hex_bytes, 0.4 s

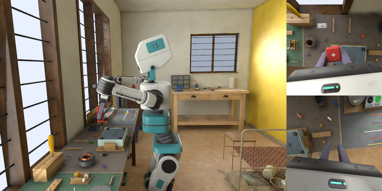R -231 374 1722, 0 100 0, 29 0 96, 30. L -307 338 1273, -29 96 -4, -13 0 99, 42. Base. Camera 576, 0 15 99, 100 2 0

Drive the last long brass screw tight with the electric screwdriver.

800800800800800800C4A7F1804834800800800C04800800800
